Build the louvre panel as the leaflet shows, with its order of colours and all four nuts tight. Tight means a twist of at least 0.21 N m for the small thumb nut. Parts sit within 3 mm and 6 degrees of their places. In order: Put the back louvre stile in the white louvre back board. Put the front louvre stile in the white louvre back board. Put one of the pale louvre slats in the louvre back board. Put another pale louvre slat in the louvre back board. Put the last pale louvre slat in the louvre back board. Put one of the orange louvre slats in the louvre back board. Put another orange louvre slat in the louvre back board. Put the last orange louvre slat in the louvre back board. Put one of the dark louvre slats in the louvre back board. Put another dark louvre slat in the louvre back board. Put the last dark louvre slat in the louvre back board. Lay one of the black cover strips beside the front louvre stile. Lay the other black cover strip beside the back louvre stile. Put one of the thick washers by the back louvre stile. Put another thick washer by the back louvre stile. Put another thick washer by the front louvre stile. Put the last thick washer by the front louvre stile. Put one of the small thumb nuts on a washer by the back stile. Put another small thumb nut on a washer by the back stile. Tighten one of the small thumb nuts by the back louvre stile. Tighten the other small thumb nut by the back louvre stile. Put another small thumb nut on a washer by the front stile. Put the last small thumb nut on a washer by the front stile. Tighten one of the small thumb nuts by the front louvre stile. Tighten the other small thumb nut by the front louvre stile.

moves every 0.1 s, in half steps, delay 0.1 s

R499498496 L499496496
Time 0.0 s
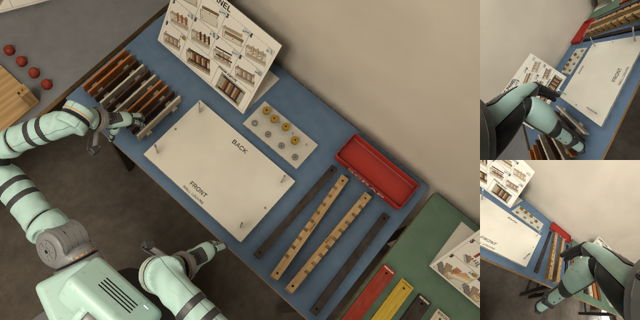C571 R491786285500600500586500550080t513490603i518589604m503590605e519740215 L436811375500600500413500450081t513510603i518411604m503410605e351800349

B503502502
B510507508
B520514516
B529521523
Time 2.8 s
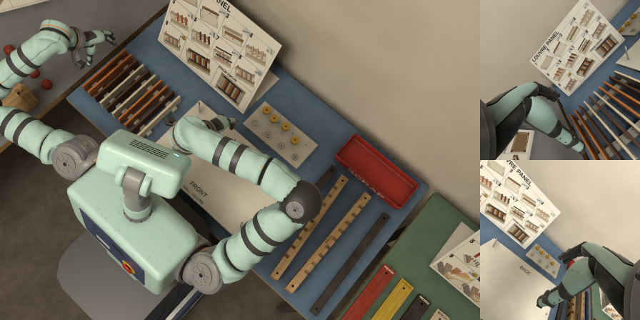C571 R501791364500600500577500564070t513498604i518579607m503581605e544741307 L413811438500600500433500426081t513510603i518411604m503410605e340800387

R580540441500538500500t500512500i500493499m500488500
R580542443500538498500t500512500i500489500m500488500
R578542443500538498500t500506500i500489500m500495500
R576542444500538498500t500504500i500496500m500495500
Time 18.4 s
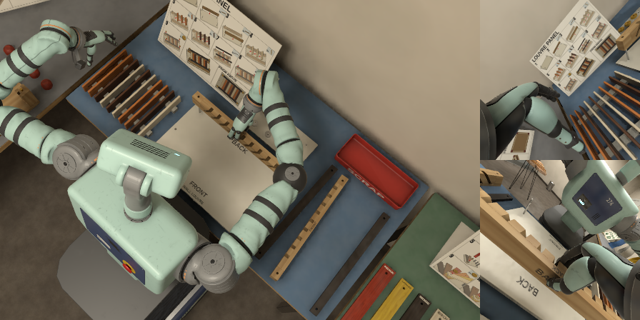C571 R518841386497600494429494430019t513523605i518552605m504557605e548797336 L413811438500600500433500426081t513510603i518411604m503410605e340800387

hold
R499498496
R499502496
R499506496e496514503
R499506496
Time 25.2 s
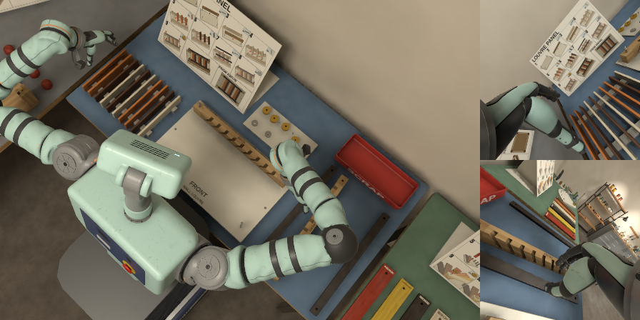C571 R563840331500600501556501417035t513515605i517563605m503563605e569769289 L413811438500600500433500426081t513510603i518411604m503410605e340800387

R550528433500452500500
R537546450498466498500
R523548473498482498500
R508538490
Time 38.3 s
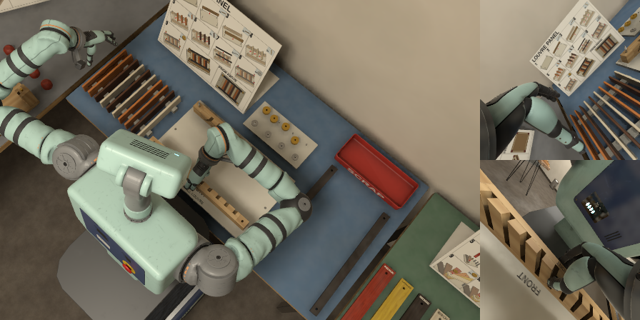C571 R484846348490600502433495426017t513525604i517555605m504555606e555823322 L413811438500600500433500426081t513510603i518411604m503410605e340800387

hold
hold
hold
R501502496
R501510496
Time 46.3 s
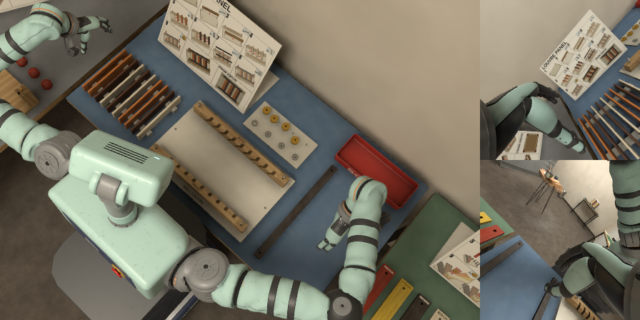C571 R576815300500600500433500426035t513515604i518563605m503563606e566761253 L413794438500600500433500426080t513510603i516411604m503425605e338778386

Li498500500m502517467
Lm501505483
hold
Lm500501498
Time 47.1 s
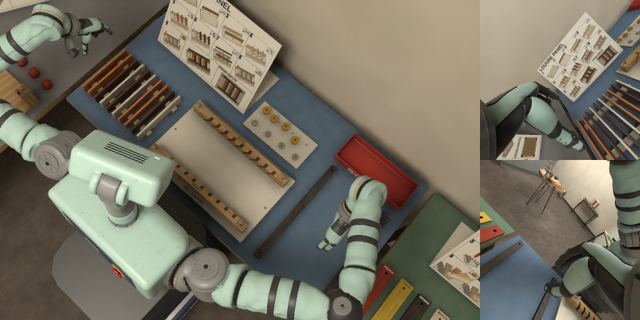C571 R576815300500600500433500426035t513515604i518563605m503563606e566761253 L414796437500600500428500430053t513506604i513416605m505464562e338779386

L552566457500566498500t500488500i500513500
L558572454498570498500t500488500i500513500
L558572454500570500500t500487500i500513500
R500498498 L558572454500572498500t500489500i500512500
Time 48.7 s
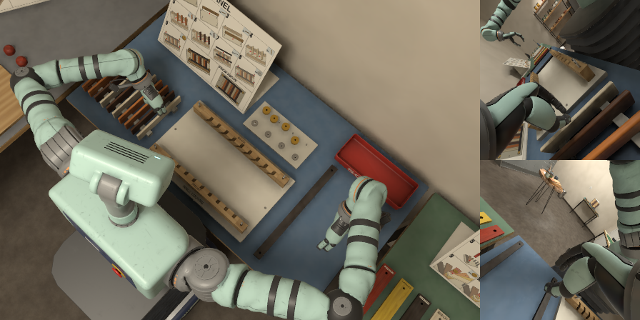C571 R576815300500600500433500426035t513515604i518563605m503563606e566760252 L451853409505600494426508567000t513468603i514455604m505464562e364806408

hold
hold
hold
L497494496
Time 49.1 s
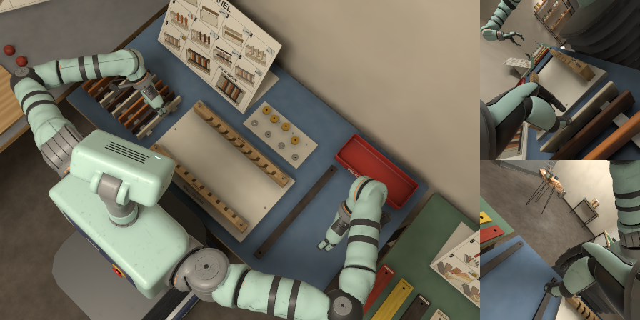C571 R576815300500600500433500426035t513515604i518563605m503563606e566760252 L451853409505600495426508567004t513472604i513448605m505464562e364806408

hold
L498496498
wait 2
L500508500
L500518502
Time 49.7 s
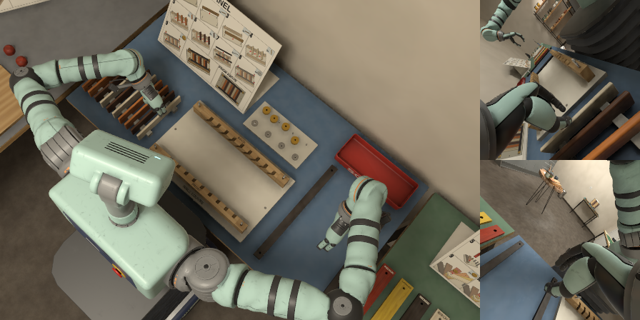C571 R576815300500600500433500426035t513515604i518563605m503563606e566760252 L450853409505600495426508567005t513473604i513448605m505464563e363806408

L500524502
L498526500502500498500
L498522498
L500516498
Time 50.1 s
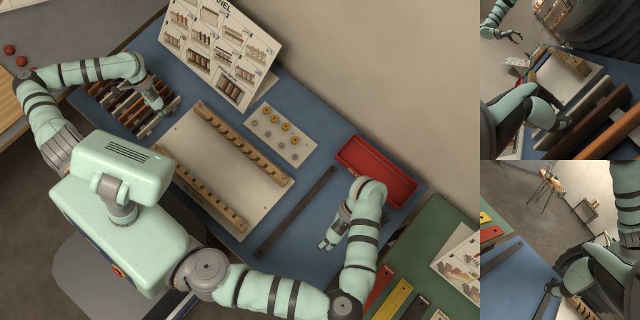C571 R576815300500600500433500426035t513515604i518563605m503563606e566760252 L451858410506600495426508567005t513473604i513448605m505464563e364810407

L500508498
hold
hold
Lt500498500i500503500
Lt500495500i501505500
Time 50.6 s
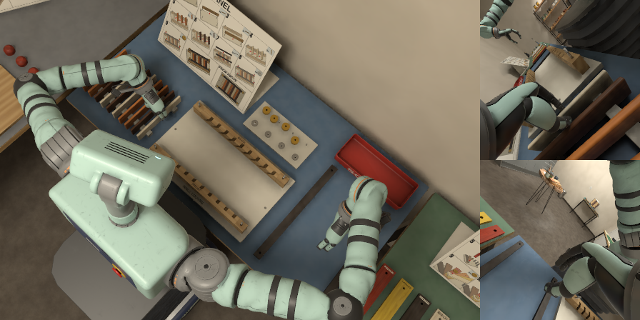C571 R576815300500600500433500426035t513515604i518563605m503563606e566760252 L451861409506600495426508567005t513473604i513448605m505464563e364811407

Li501506500
Lt500496500i501506500
Lt500499500i500502499
Lt500495498i500506497m500500499
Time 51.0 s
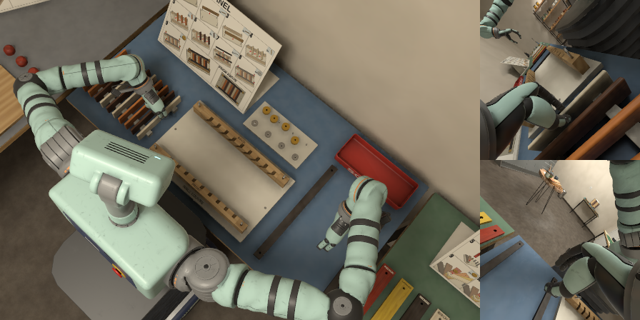C571 R576815300500600500433500426035t513515604i518563605m503563606e566760252 L451861409506600495426508567000t513470605i514452606m505464563e364811407

Lt501494498i501506497m500500497
Lt500492498i501507498
Lm500500497
Lt500493498m500500497
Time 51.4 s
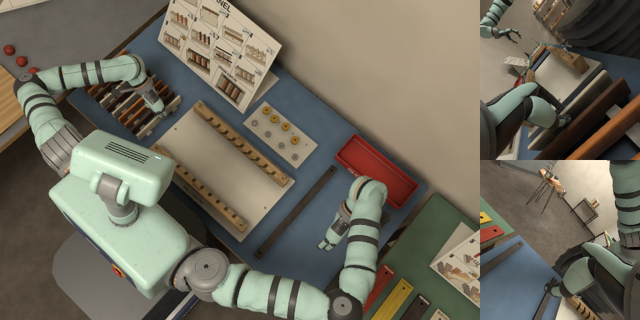C571 R576815300500600500433500426035t513515604i518563605m503563606e566760252 L451861409506600495426508567000t513469604i514453605m505463560e364811407

hold
L498494498
L498480500m500500497
L500462500
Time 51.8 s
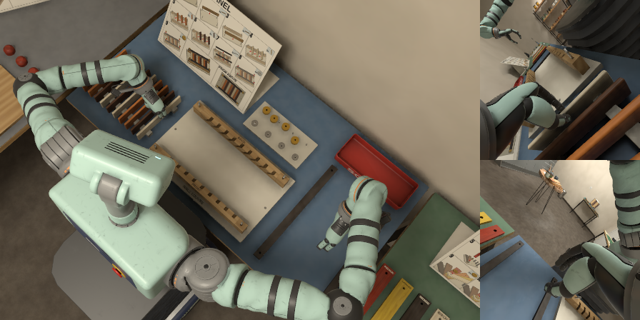C571 R576815300500600500433500426035t513515604i518563605m503563606e566760252 L451860409506600495426508567000t513469604i513453606m505463558e364811407

L500434498
L500410498
L503402495500500502500
L512406487503500505500
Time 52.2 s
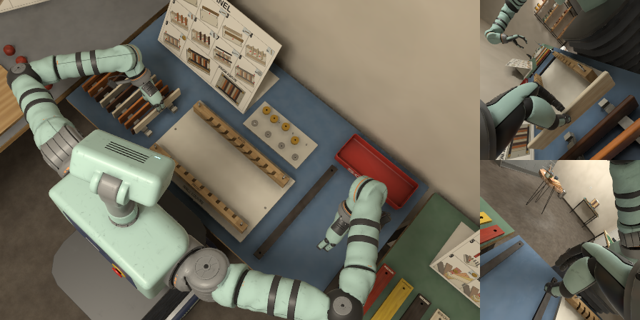C571 R576815300500600500433500426035t513515604i518563605m503563606e566760252 L451844410506600496426508567000t513469604i513453606m505463555e363802409

L529432474511500512500
L549464459516500519500
L561484449519500525500
L566494444522500526500
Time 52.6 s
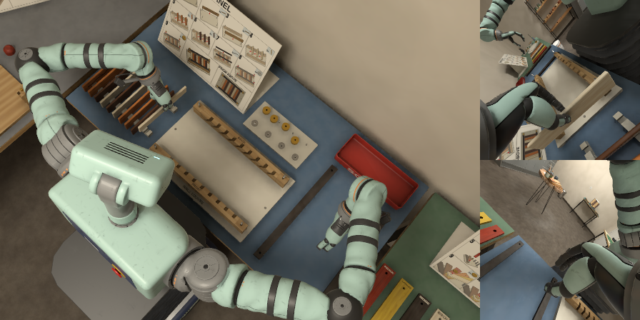C571 R576815300500600500433500426035t513515604i518563605m503563606e566760252 L459833403494600505426492567000t513469604i513453606m505463555e371793417

L566496444523500524500
L566494444525500523500
L564496442523500524500e648488515
L560500445523500522500e643486499
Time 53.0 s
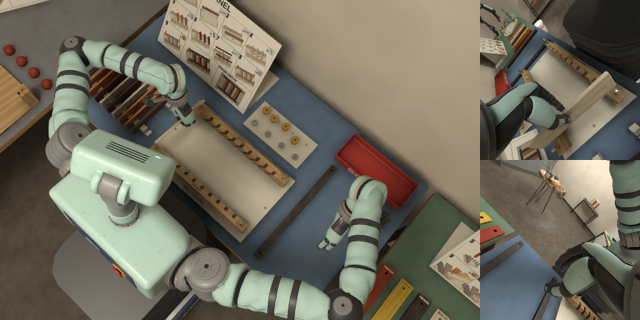C571 R577815300500600500433500426035t513515604i518563605m503563606e566760252 L473833392474594523431465563000t513469604i513453606m505463555e400793426

L545512458518500517500
L529528474513500512500
L512540487
L499546496
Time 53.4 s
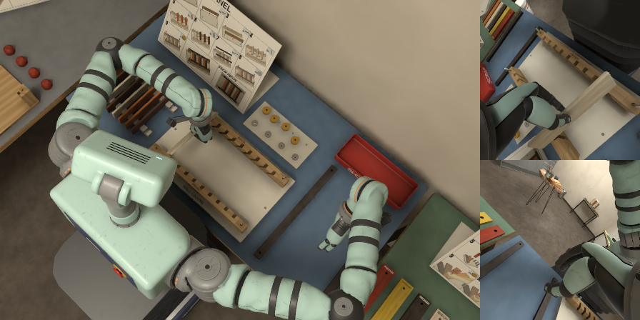C571 R577815300500600500433500426035t513515604i518563605m503563606e566760252 L483837384462586535437449558000t512469604i513453606m505463555e424791425

L496542501
L496532501
L498516498
hold
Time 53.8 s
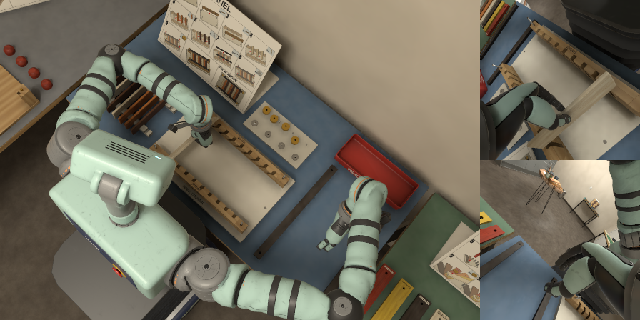C571 R576815300500600500433500426035t513515604i518563605m503563606e566760252 L482846384462586534436449558000t512469604i513453606m505463555e424798423

hold
hold
hold
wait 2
L496498501
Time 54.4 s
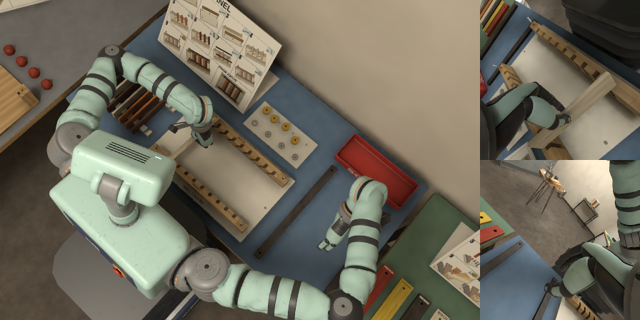C571 R577815300500600500433500426035t513515604i518563605m503563606e566760252 L482846384463586534436449558000t512469604i513453606m505463555e424799423

hold
Lt502494498
hold
hold
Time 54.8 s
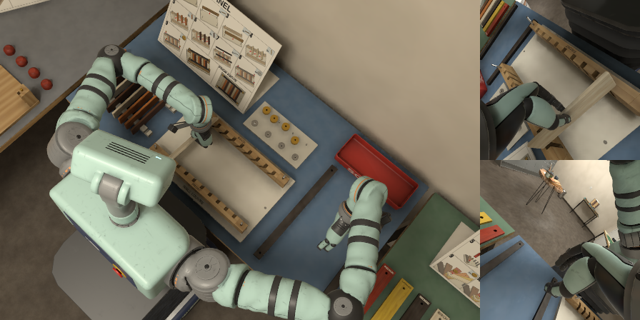C571 R577815300500600500433500426035t513515604i518563605m503563606e566760252 L482846384463586534436449558000t513469604i513453606m505463555e424799423

L500500498502496502500
L499502496506494501500
L500504498506494501500
L498506498504496501500
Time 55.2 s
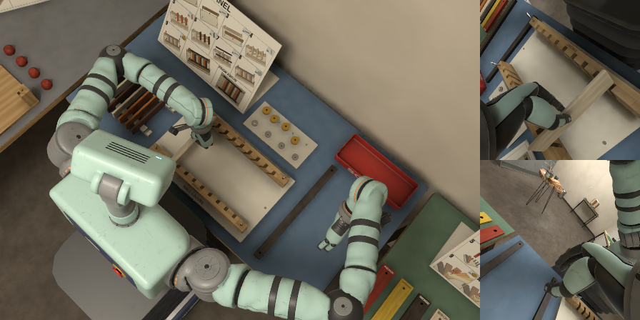C571 R577815300500600500433500426035t513515604i518563605m503563606e566760252 L482847384461585535435448555000t513469604i513453606m505463555e425798423

L498508498
L496508501
L495508503
L493508504
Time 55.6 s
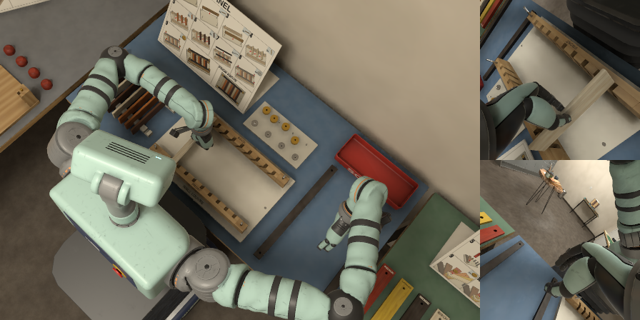C571 R577815300500600501433500426035t513515604i518563605m503563606e566760252 L482849384460584536435446553000t513469604i513453606m505463555e426799423

L493508504
L493506504
hold
hold
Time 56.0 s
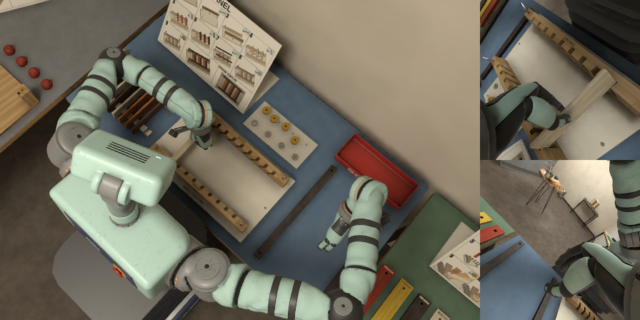C571 R577815300500600500433500426035t513515604i518563605m503563606e566760252 L482851385460584536435446553000t513469604i513453606m505463555e424801423

hold
L498490500e500504500
L498484500
L496482499
L498482498
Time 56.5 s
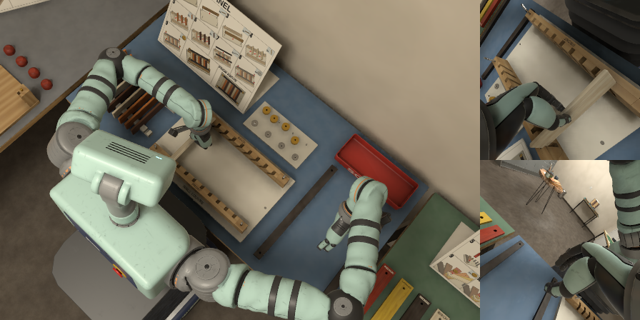C571 R577815300500600500433500426035t513515604i518563605m503563606e566761252 L481850385460584536435446553000t513469604i513453606m505463555e424801423

L498488498
hold
hold
L500496498505500497500
